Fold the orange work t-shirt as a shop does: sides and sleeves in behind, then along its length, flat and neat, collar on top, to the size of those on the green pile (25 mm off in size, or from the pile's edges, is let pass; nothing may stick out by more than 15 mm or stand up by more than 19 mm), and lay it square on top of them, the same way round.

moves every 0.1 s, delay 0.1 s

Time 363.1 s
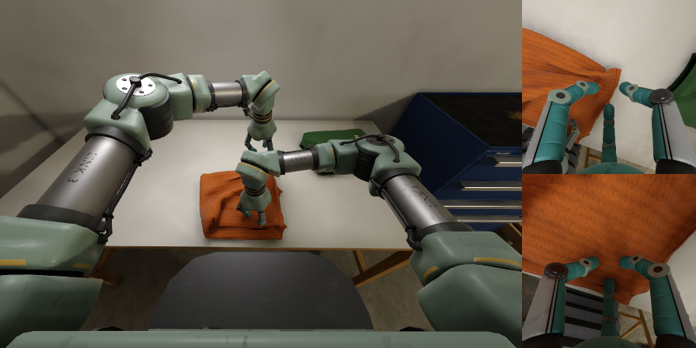C549 R495638325500600500600500491035t500474646i522513646m478513647e564569322 L500610378500599517542485589036t500526647i523487647m478487646e445540323 E500548

R508499482
R508499482
R508499481
R508499480
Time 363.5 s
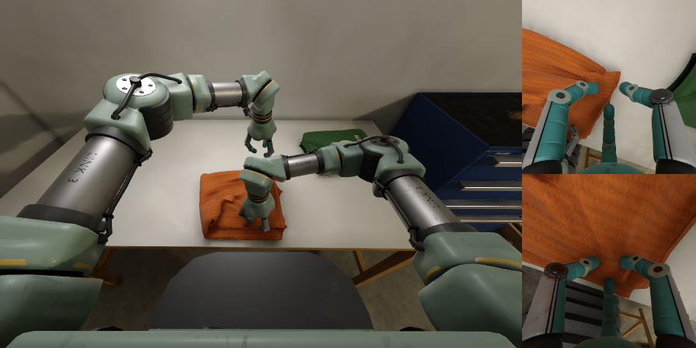C549 R497638319500600500600500491035t500474646i522513646m478513647e566569321 L500610378500599517542485589036t500526647i523487647m478487646e445540323 E500548

R508498480
R508498480
R508498480
R508498479
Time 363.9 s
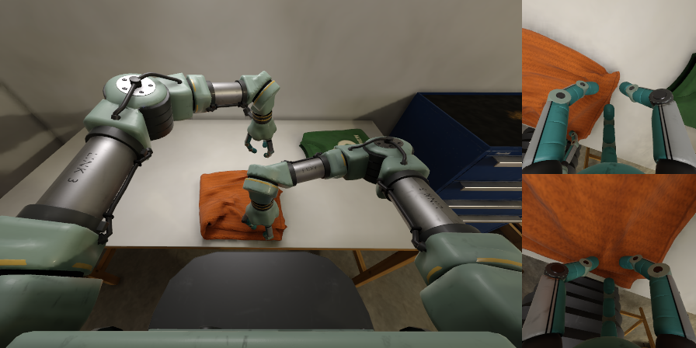C549 R500638313500600500600500491035t500474646i522513646m478513647e568570321 L500610378500599517542485589036t500526647i523487647m478487646e445540324 E500548

R509498479
R509497480e507506497
R508495481
R507492481
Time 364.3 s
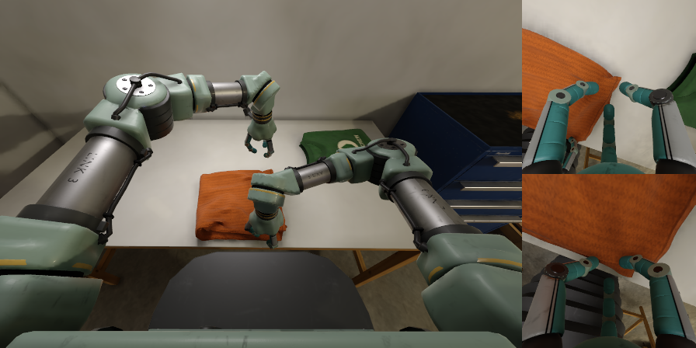C549 R503638307500600500600500491035t500474646i522513646m478513647e570571320 L500610378500599517542485589036t500526647i523487647m478487646e445540324 E500548

R507488485
R507486489500500501500
R507485493500500503500
R507485497500500504500
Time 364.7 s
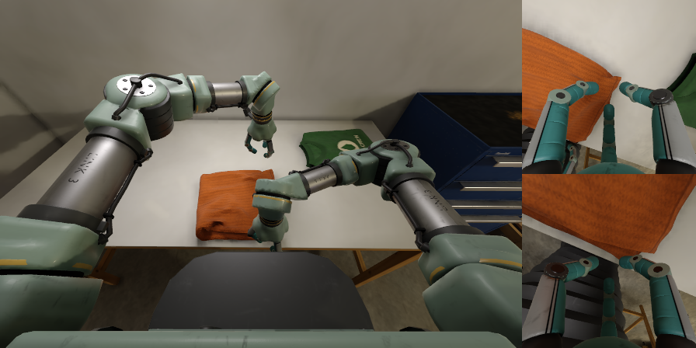C549 R505635302500600500600500491035t500474646i522513646m478513647e572571320 L500610378500599517542485589036t500526647i523487647m478487646e445540324 E500548

R507485499500500504500
R507484500500500504500
R507484500500500504500
R506484501500500504500 L499498498
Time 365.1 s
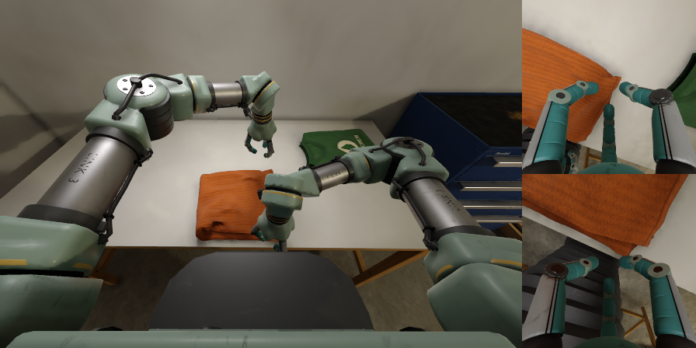C549 R507631301495600500600505491035t500474646i522513646m478513647e577569319 L500610378500599517542485589036t500526647i523487647m478487646e445540324 E500548

R505485502500500504500
R504486502500500504500
R503490501
hold
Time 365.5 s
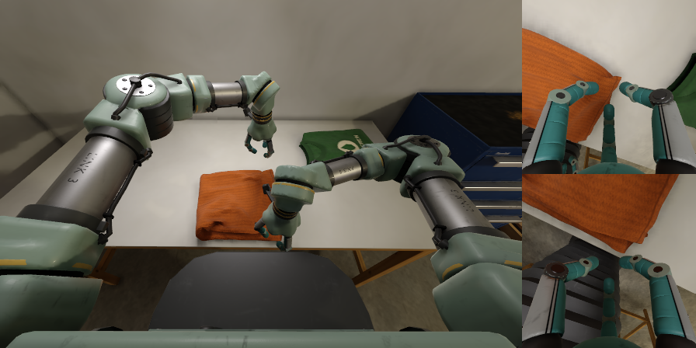C549 R509626302490600500599510491035t500474646i522513646m478513647e582567318 L499610378500599517542485589036t500526647i523487647m478487646e445540324 E500548

hold
hold
R503498502499505499500t500496500i504502500m496502500 L503501500500494499500t500501499i501499499m499499500
R507497506498509498500t500495500i504503500m495503500 L507503501499488499500
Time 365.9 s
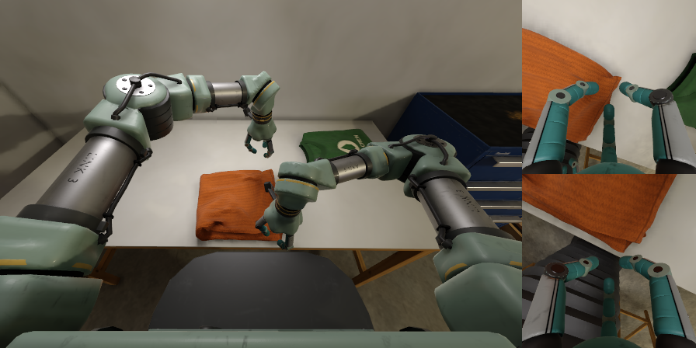C549 R509625302489599500599511491036t500474646i523513646m478513647e584566317 L499610378500599517542485589037t500526647i523487647m478487646e445540324 E500548

R510496509498513498500 L511506502498483498500i501499500
R511496511498514498500 L513508503498482498500
R512496511498515498500 L513509503498481498500
R512496512498515497500 L513510503498481498500
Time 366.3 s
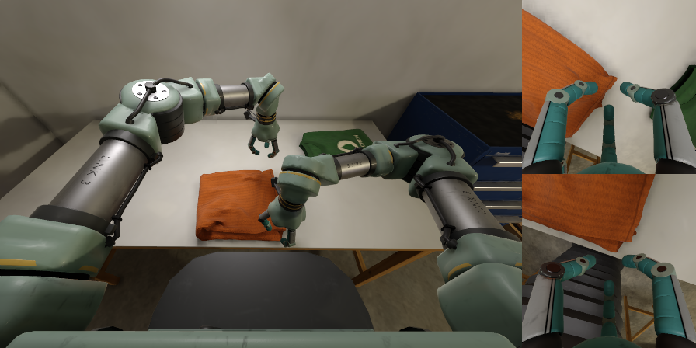C549 R513624306491600499597508477045t500469647i526516646m473515647e586566317 L503612379499599515525486596039t500527646i524486647m477486646e450542324 E500548

R512497512498515497500 L512511502498481498500
R512497512498514497500 L511512503498481498500
R511497512498514498500 L510513502498482498500
R509498511498514498500 L509514501498482498500
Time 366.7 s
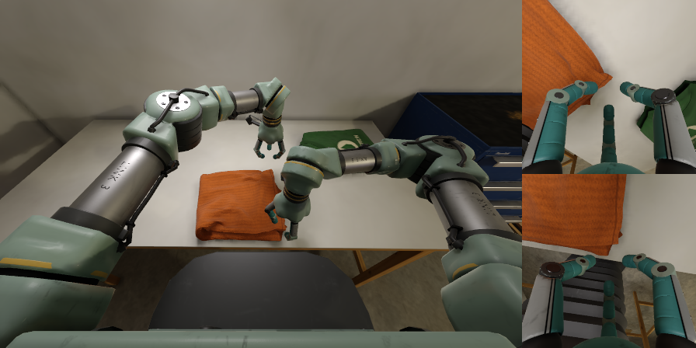C549 R517623310494600498592505461046t500469646i526516646m473515647e590565315 L507616380498599512504488599039t500527646i524486647m477486646e458546323 E500548

R508498511498515497500 L507514500499481498500
R506499510498515497500 L505515499499481498500
R504500509498515497500 L503515499498481498500
R503503508498514498500 L502516499498481498500
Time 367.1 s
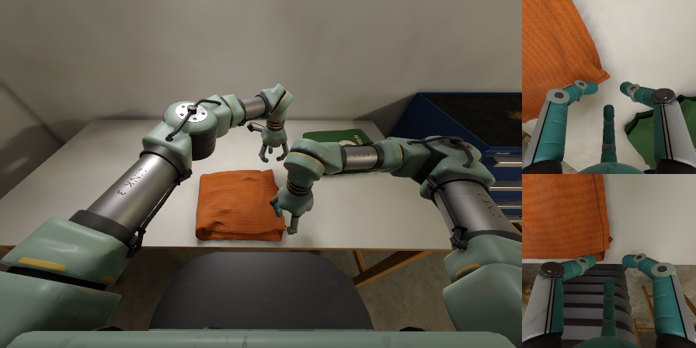C549 R520623314496600496584501446046t500469646i526516646m473515647e591565314 L510621381498600509482490598039t500527646i524486647m477486646e464551322 E500548

R503507507498514497500 L502516498498481498500
R502511506498514497500 L501516498498481498500
R501514505498514497500 L500515497498482498500
R500515504498514498500 L499514497498482498500
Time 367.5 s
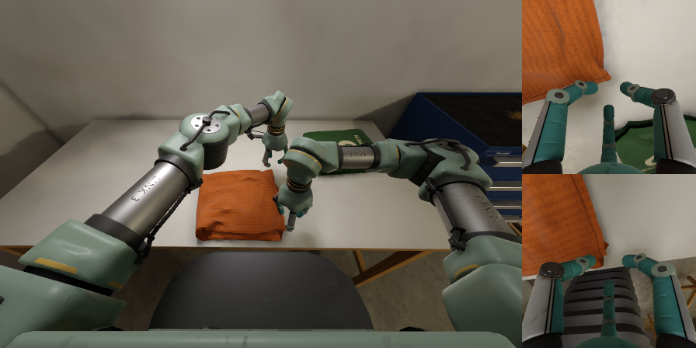C549 R521626316498600494574497433046t500469646i526516646m473515647e592567314 L511627381499600506461494592039t500527646i524486647m477486646e470557321 E500548

R500515504498515498500 L499513497498482498500
R500513503499514498500 L499511497498482498500e533519485
R500509501499510498500 L499507496499487499500e529515487
L498503496e518509491
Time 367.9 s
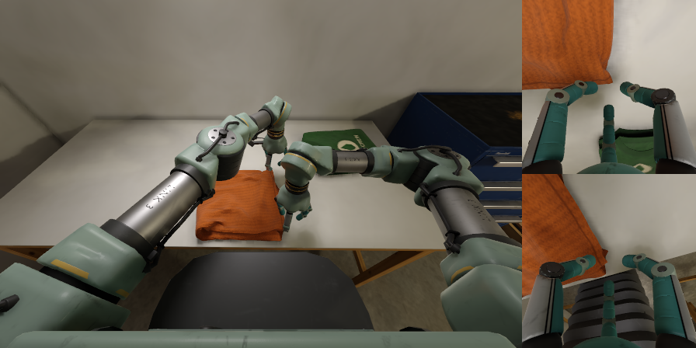C549 R521631318499600492562494422046t500469646i526516646m473515647e591571313 L511632381500600503443497582039t500527646i524486647m477486646e477562318 E500548

hold
hold
hold
hold
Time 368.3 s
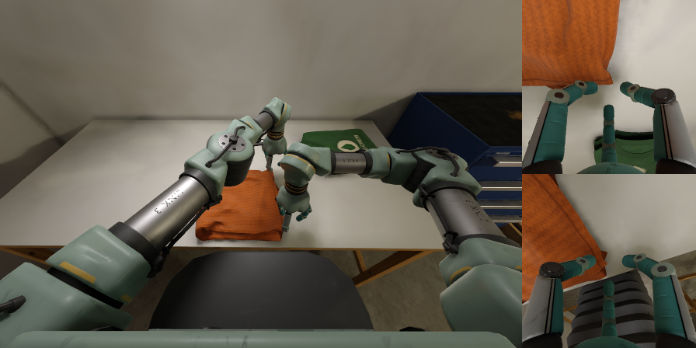C549 R521632318500600491560493421046t500469646i526516646m473515647e590572313 L511633382500600503440497580039t500527646i524486647m477486646e481564316 E500548

L498498495
R499499499 L498498495500500499500
R498501499500500499500 L497501496500500497500e483500507
R497503499500500498500 L495503496499500494500
R496505500500500496500 L494505496499500491500
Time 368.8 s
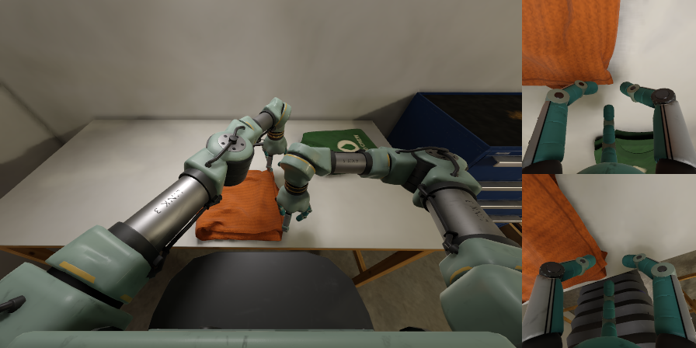C549 R521632318500600491560493421046t500469646i526516646m473515647e590572313 L511633381500600503440498580039t500527646i524486647m477486646e480564316 E500548

R496507500499500496500 L494505495499500490500
R496507500499500496500 L495506495499500489500
R497508499499499496500 L496507496498500489500
R498509499500499496500 L497508496498500489500
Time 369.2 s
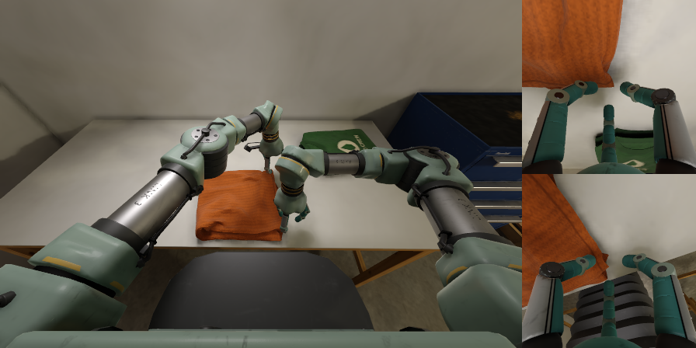C549 R521634318504599490560490421046t500469646i526516646m473515647e588572315 L511635381510599502440505580039t500527646i524486647m477486646e467564321 E500548

R498509499500499496500 L497509497499500490500
R499510499 L497509497
R499510499 L498509497
R499509499 L498509497
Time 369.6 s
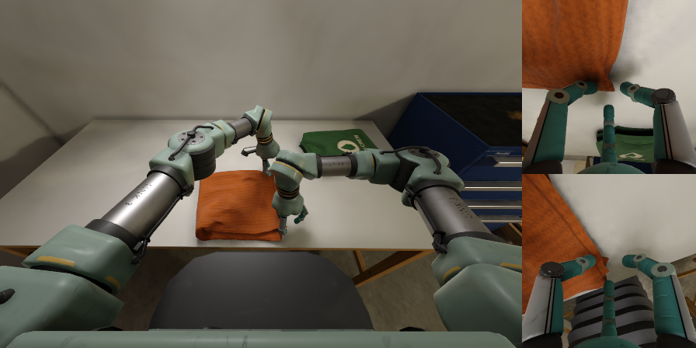C549 R520638318508599490560487421046t500469646i526516646m473515647e584573316 L510639381521598500441513580039t500527646i524486647m477486646e460567322 E500548

R500508499 L499508497
R500507499 L499507497
R500506499 L499506497500500500500
R499504499
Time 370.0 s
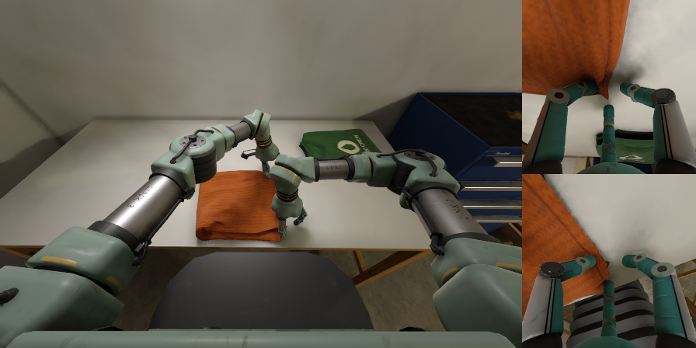C549 R520641318509599490560487421046t500469646i526516646m473515647e584575315 L510642381522597500441513580039t500527646i523486647m477486646e461569321 E500548

hold
Li502500501
hold
Rt500498501 Li503500501
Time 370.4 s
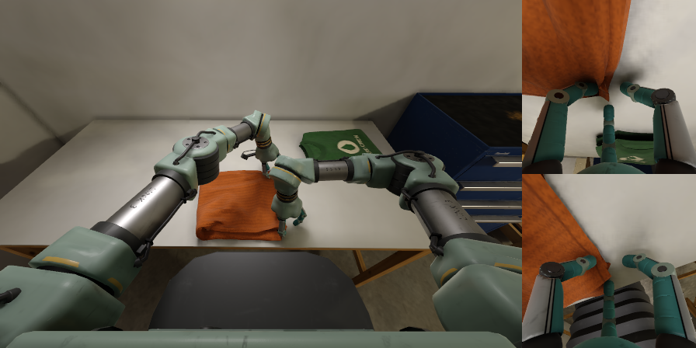C549 R520642319508599491560487421045t500470646i526516646m473515647e584576316 L510642381522597500441513580038t500527646i522486646m477486646e463569321 E500548

hold
Rt500500501i498498499m503498499 Lt500499500i500501500m502502499
Rt500504499i493496498m507496498 Lt500495499i495504499m507504498
Rt500501500i498498499m503499499 Lt500499500i500501501m502501500
Rt500504499i495497498m505497498 Lt500496499i496503499m506503498
Rt500500501i500500501m500500501 Lt500501501i503500502m499500501
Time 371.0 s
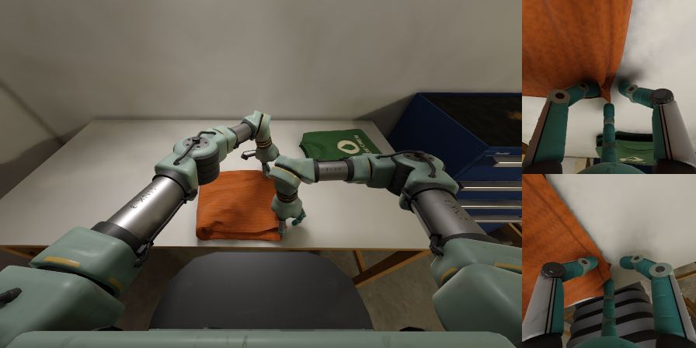C549 R520642319508599491560487421037t500473645i522513645m477513645e584576315 L510643381522598500441514580031t500524646i519488645m481489645e463570321 E500548

R500501499t500504499i495497499m505497499 L499501497t500497499i499502500m503502499
Rt500509497i489494496m511493496 Lt500501501i503499502m498499501
R499501500t500513495i484491492m516490492 L498501496t500496499i498502500m504502499
Rt500513495i485491492m516491492 L498501495t500499501i501500502m499499501
R498500501t500508498i492495497m509495496 Lt500498499i499501500m503502499
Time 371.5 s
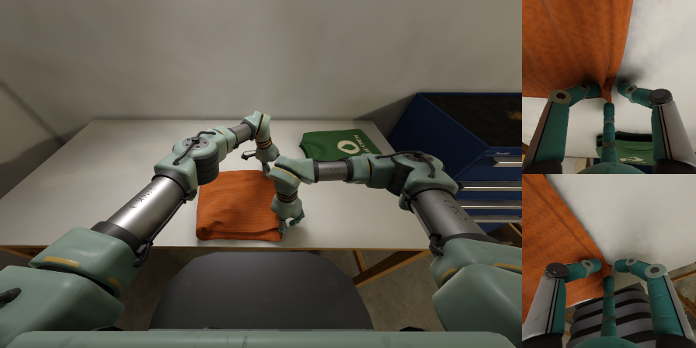C549 R520642319509599490560487421016t500481643i513507642m487507642e584576315 L510643381522597500441514580028t500523646i518488644m482489645e462570321 E500548

R498499501t500503500i497498500m503499500 L498501495t500493497i493505497m509505496
R498499502t500500502i501501503m499501503 L498501495t500500501i503499502m499500501
R498499501i501501503m498501503 Lt500496499i497503499m504502498
R498499501t500499502i502502503m497502503 L498499496t500502502i504499503m496498503
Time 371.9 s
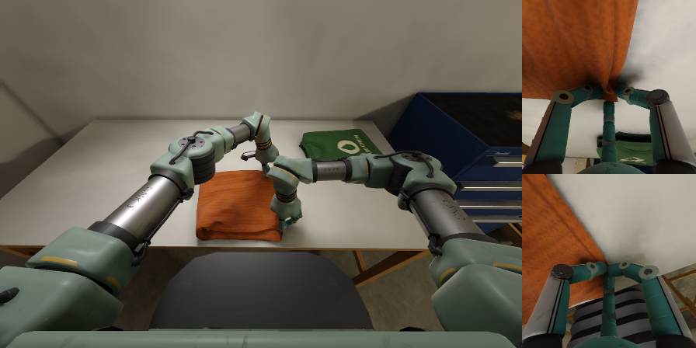C549 R520643319509599490560487421002t500487642i507503640m494503640e583576315 L510643380522597500441513580017t500518644i514491643m487493644e460570321 E500548

R498499501t500499502i502501502m498501502 L498500495t500499501i502500503m499499502
R498499501t500498502i503502502m498502502 L497500495
R498499501t500498502m498501502 Lt500498501i501500503m501501501
R497500501t500497502i504502502m496502502 L497501495t500496499i500501501m505503498
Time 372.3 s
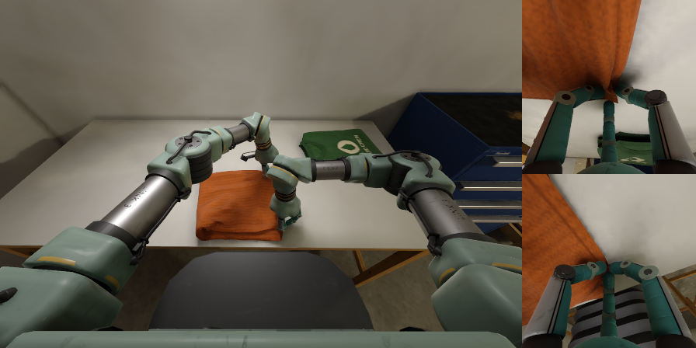C549 R519643320509599490560487421006t500487644i509505643m491505643e583576316 L510643379522597500441513580019t500518646i513492644m484491646e458570322 E500548

R497500502t500497502i503502502 Lt500488495i490507495m516509492
Rt500500501i498499499m502499499 L498501495t500481490i482512488m524514484
R498500502t500505498i491495495m509495495 L498500496i483511488
R498500501t500509496i484491491m516491491 L498499496t500488493i486509491m515508490
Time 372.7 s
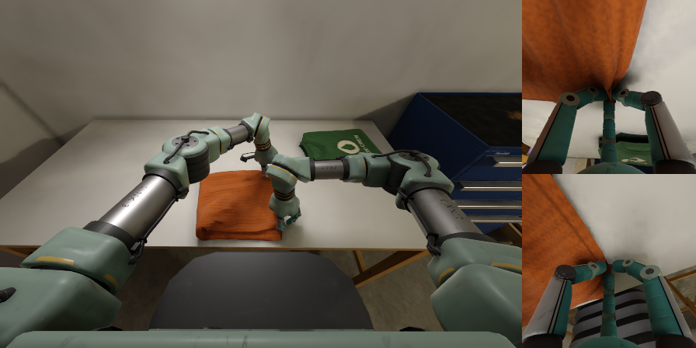C549 R519643321509599490560487421011t500488644i512507645m488507645e582576316 L509643379522598500441513580002t500510644i507496642m494497642e456570322 E500548

R498500501t500513493i481489488m519489488 L498499496t500486492i484510489m516509488
R498500500 L498499495m517509488
R498500501t500514492i482492487m521488485 Lt500484491i482511487m519511486
R498500501t500515491i482492487m521487484 L498499495t500483490i481511486
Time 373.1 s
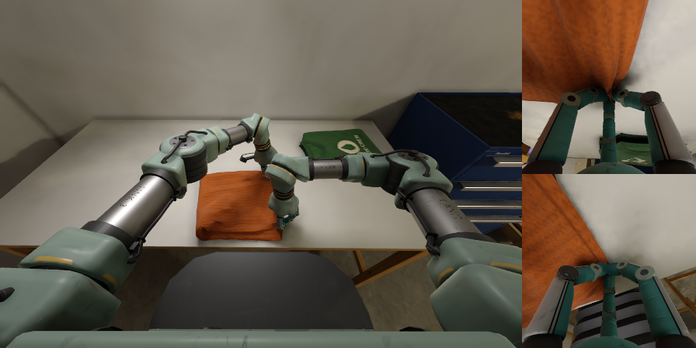C549 R518643321509599490560487421000t500491643i505501641m492505643e582576316 L509644378522597500441513580000t500510643i507496642m494497642e455570322 E500548

R498500501m522487484 Lm520511485
R498500501t500515491 L498500496i481512485
R498500501i481491486 L499500496
R498500501m521486483 L499500496
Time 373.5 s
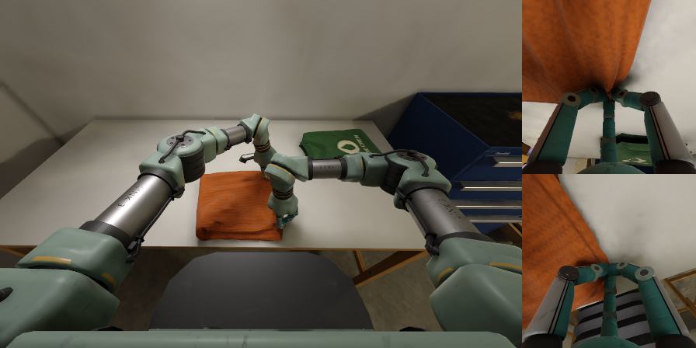C549 R518643322509599490560487421000t500492643i505501641m494505643e581576316 L509643377522597500441513580000t500510644i507495642m495497642e454570322 E500548

Rt500515491
hold
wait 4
R498497499 L498496497
R497493499 L497493497
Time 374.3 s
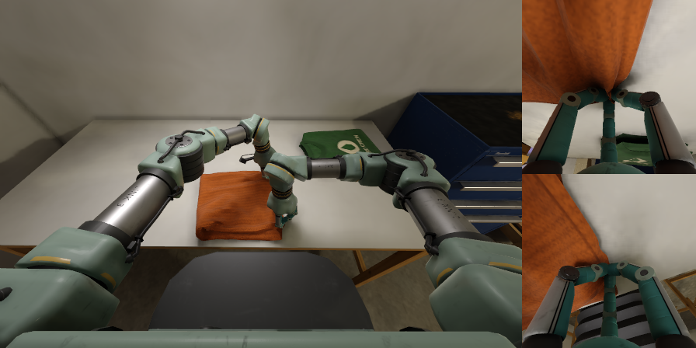C549 R517643322509599490560487421000t500492643i505501641m494505643e580576317 L509644377522597500441513580000t500510644i507496642m495497642e453570322 E500548

R496490498 L496490497
R495487497 L495487498
R494485497 L495484498
R493484497 L495483498
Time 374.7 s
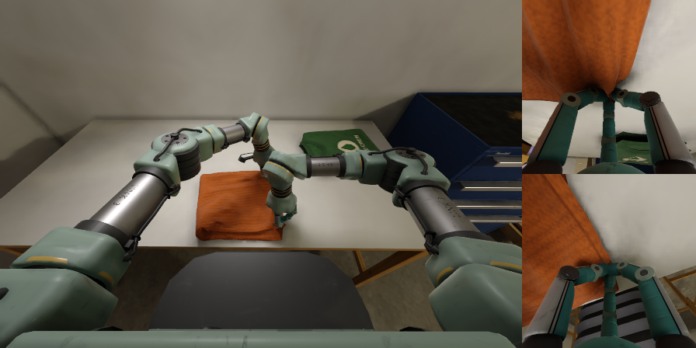C549 R516641322509599490560487421000t500492643i505501641m494505643e580574317 L508642376522598500441513580000t500510644i506495642m495497642e451568323 E500548

R493483497 L494483497
R493483497e495495503 L495483497
R494484497 L495483498
R494485497 L495484498
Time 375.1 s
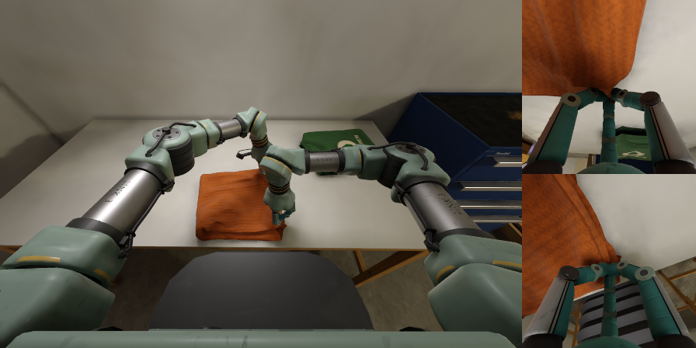C549 R514636321509599490560487421000t500492643i505501641m494505643e578572318 L506636376522598500441513580000t500510644i506495642m495497642e448565323 E500548

R495487497 L495486498
R496488498 L496488497
R497492498 L498492498
L499495498
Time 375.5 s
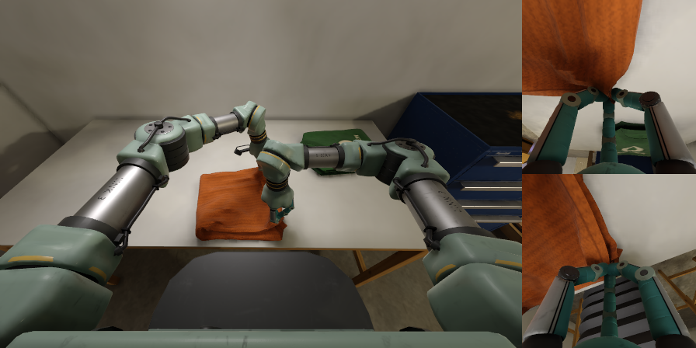C549 R513631321509599490560487421000t500492643i505501641m494505643e577570319 L505632376522597500441513580000t500510644i506495642m495497642e445562324 E500548

hold
hold
hold
hold
hold
R500499499
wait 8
R499498499 L499498498
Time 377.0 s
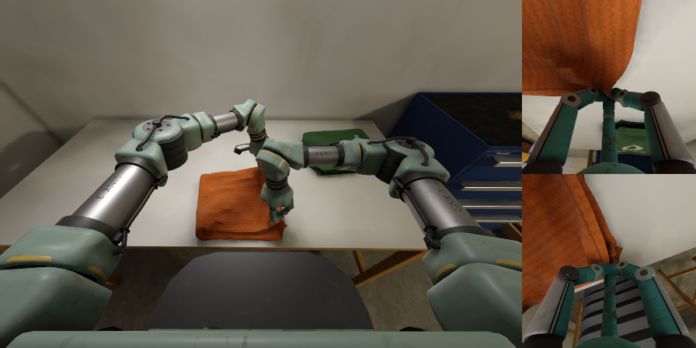C549 R512631321509599490560487421000t500492643i505501641m494505643e577569319 L505631376522597500441513580000t500510644i506495642m495497642e445561324 E500548

R496495499500501502500 L496494498500500501500
R491490498501501503500 L492490497500501502500
R487487497502501504500 L489486497500501504500
R484485497502501505500 L486484497500501505500
R482483497502502506500 L485482497500501505500
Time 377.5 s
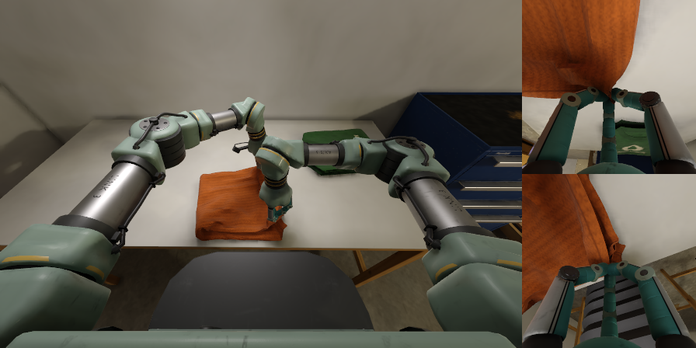C549 R510629320506599491560489421000t500492643i505501641m494505643e576569319 L503629376520598500442512580000t500510644i506495642m495497642e444559324 E500548

R481482496502502506500 L484481496500501505500
R480482496503502506500 L483480496500501506500
R480481496503502506500 L482480495500501506500
R478481496503502507500 L481479496500502506500
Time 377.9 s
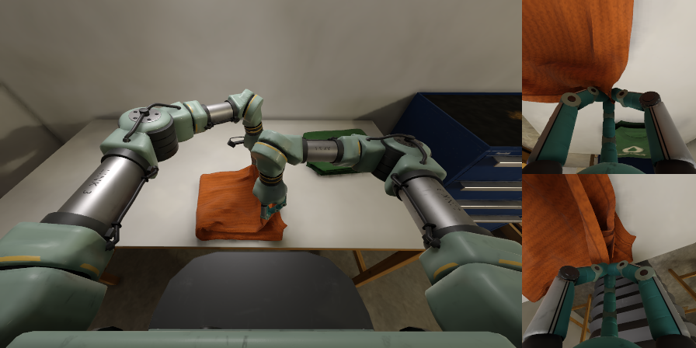C549 R504623320499600493559495419000t500492643i505501641m494505643e574568320 L498623375515599500442509581000t500510644i506495642m495497642e441554324 E500548

R478480496503502508500 L480479495500502506500
R477479495503502508500 L480478496500502507500
R476479495503502508500 L479478495500501507500
R475479495503502508500 L478478495500501507500
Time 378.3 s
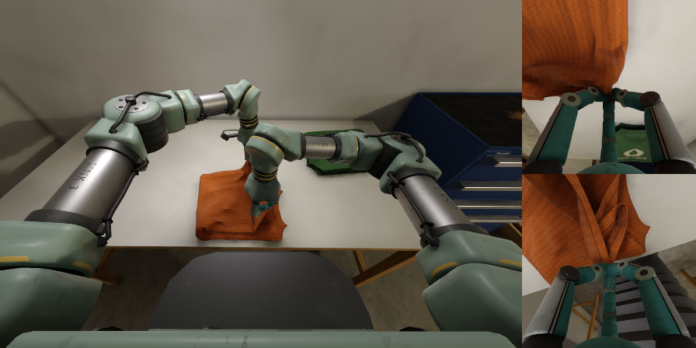C549 R497617319491600497557502418000t500492643i505501641m494505643e571567321 L492617374508600500443505582000t500510644i506495642m495497642e438548324 E500548

R475479495503501507500 L478478495500502507500
R474478495502501507500 L477478494500502506500
R474478495502501506500 L477478495500502504500
R473478495502502505500 L476478494500501503500
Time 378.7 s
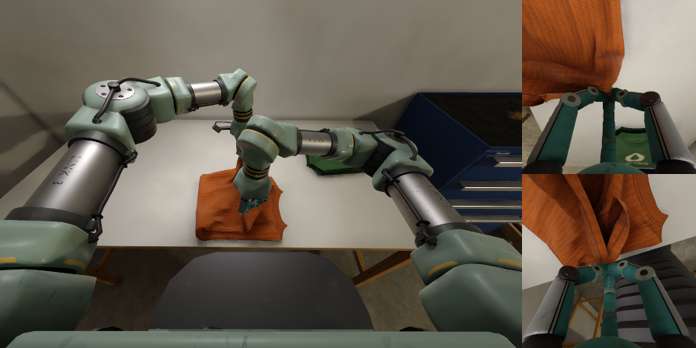C549 R488611318483599500555510417000t500492643i505501641m494505643e566566322 L484610373500600500444500583000t500510644i506495642m495497642e435541323 E500548

R473479495502502505500 L476478495500501503500
R473479495502501505500e478497502 L476479494500501504500
R474480495501501505500 L476479494500502504500
R474480495501501505500 L477479494
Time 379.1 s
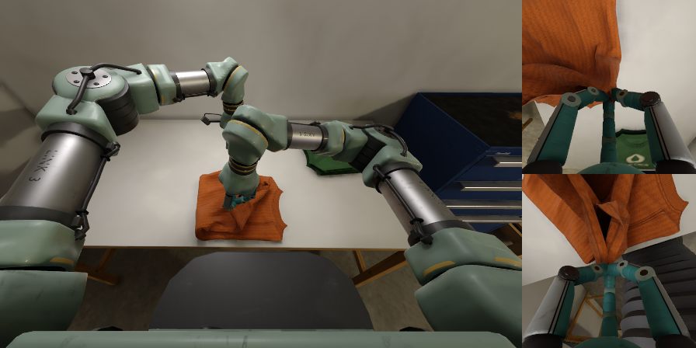C549 R479604317477597503553515416000t500492643i505501641m494505643e560564323 L476604372496600500446498584000t500510644i506495642m495497642e429536322 E500548

R475480495501502505500 L477480494499502503500
R475480494502501505500 L477481494499501503500
R476481495502501505500 L478481494500502503500
R477482495502501504500 L478482494500501503500
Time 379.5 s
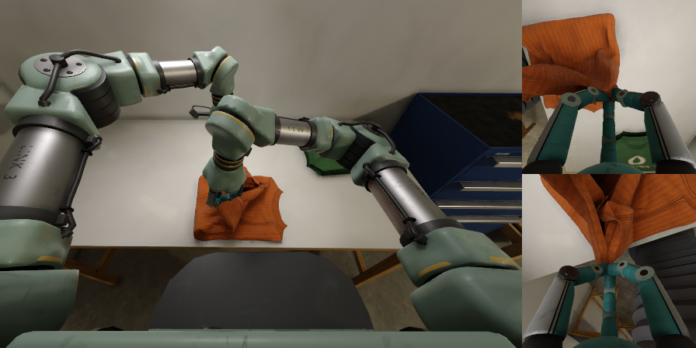C549 R471598315472596504551518416000t500492643i505501641m494505643e552563323 L469598371493600500447497585000t500510644i506495642m495497642e424531320 E500548

R477482495501501504500 L479482495500501503500
R478483495501501504500 L480483495500501503500
R479484495501501504500 L481483495500501503500
R480485495501501504500 L482485495500502503500
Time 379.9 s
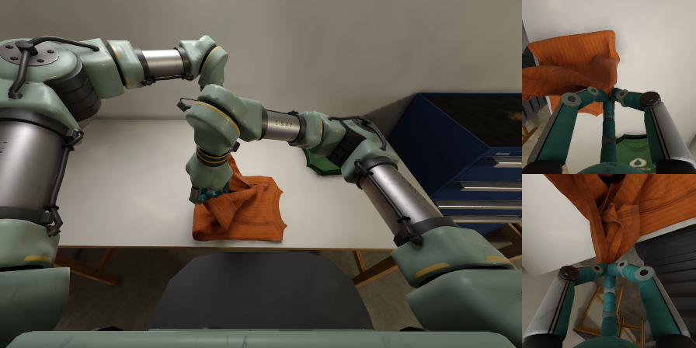C549 R463592314468594506549522416000t500492643i505501641m494505643e546560324 L461592369490599500448495586000t500510644i506495642m495497642e420526317 E500548

R481486495501501504500 L483486495
R483487496501501504500 L484487495500501502500
R485488496501501503500 L486488495500501502500
R490491497 L490491496
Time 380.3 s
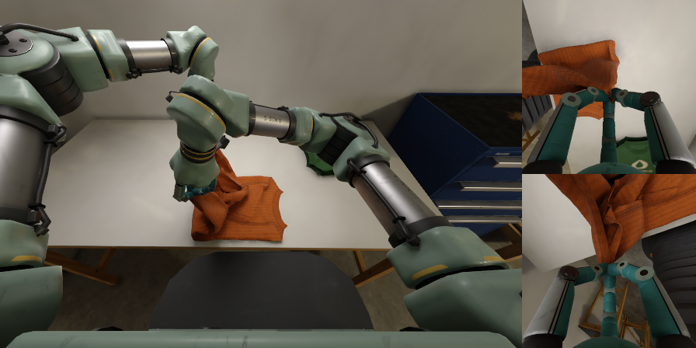C549 R456588313464593507547525415000t500492643i505501641m494505643e541558323 L455588368487599500450494586000t500510644i506495642m495497642e416523315 E500548

hold
hold
hold
hold
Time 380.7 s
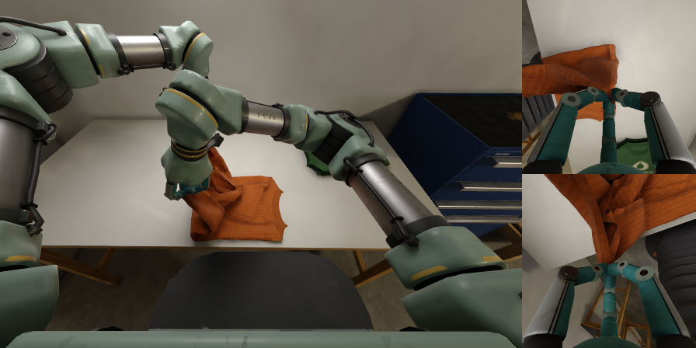C549 R453586313463592508546526415000t500492643i505501641m494505643e538557323 L452586367486599500451493587000t500510644i506495642m495497642e415521314 E500548

hold
hold
R502499498 L502498499
hold
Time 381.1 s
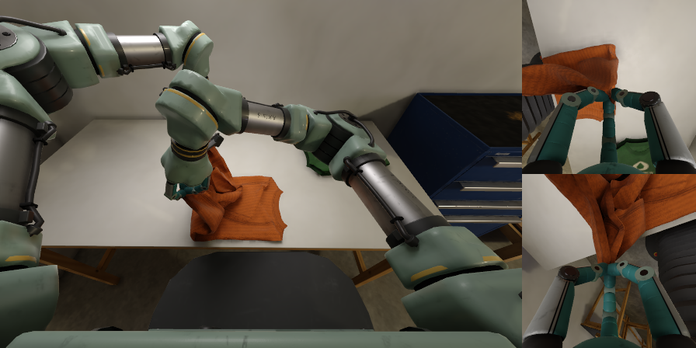C549 R453586313463592508546526415000t500492643i505501641m494505643e538557323 L452586367486599500451493587000t500510644i506495642m495497642e415521314 E500548

R503498499 L503498500
hold
R502498499 L502499499
hold
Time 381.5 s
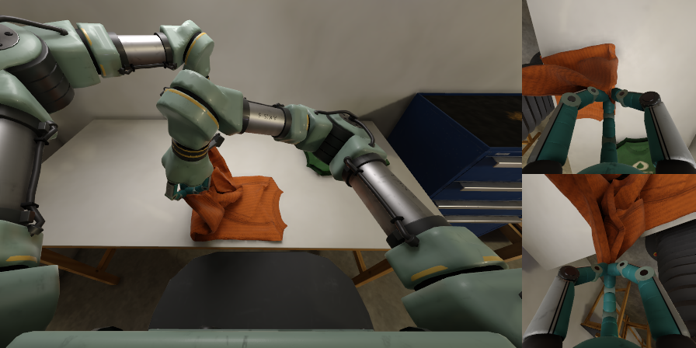C549 R453586313463592508546526415000t500492643i505501641m494505643e539557323 L453586368486599500451493587000t500510644i506495642m495497642e415521314 E500548

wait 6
L500498498
R498496499501500501500 L498495498
R495493498 L495492498501500500500
R492490498501500502500 L492489498
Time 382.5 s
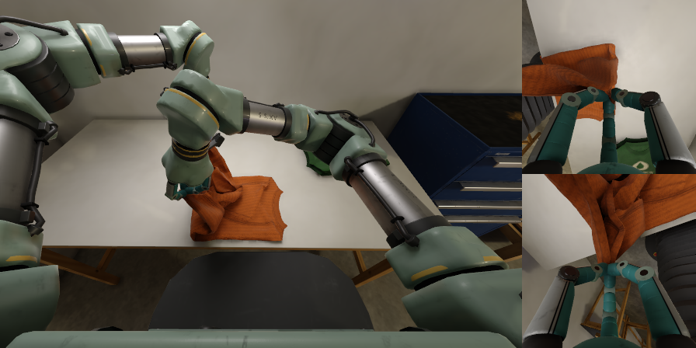C549 R453586313462592508546526415000t500492643i505501641m494505643e539557323 L453586368486599500451493587000t500510644i506495642m495497642e415521314 E500548

R490488498501500502500 L490488498
R489487498501500503500 L489487498501500500500
R488485499501500503500 L488486499502500500500
R488485499501500504500 L487485499
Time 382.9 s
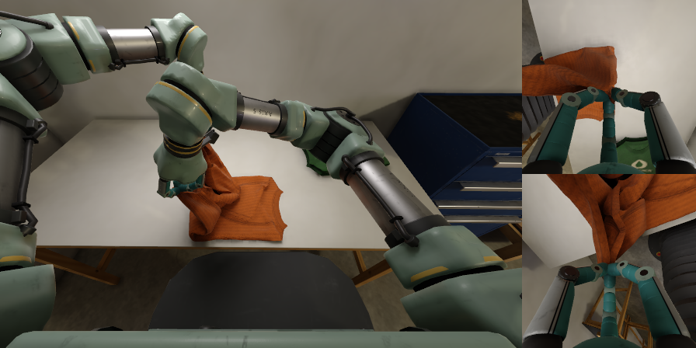C549 R450583313461591509546528416000t500492643i505501641m494505643e536555323 L449583368486599501451492587000t500510644i506495642m495497642e413519312 E500548

R487484499e490498498 L487484499502500500500
R486484498502499504500 L487484498
R486484498 L486483498502500501500
R486483498502499504500 L486483498
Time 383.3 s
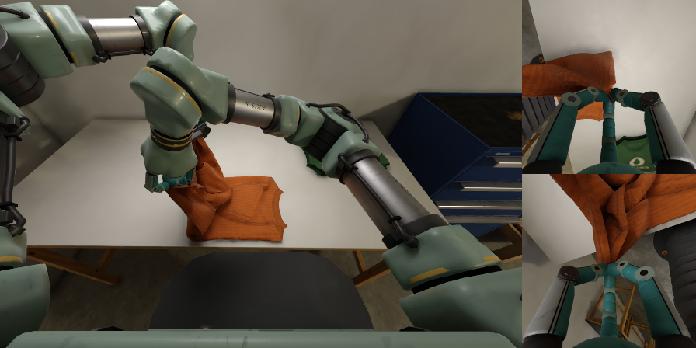C549 R445578313457590510545531416000t500492643i505501641m494505643e533553322 L445578368486599503451491587000t500510644i506495642m495497642e410517310 E500548

R486483498 L486483498502500501500
R487484499501500504500 L487484498
R488485498501500503500 L487484499502500500500
R488486498501500503500e495488498 L488485499
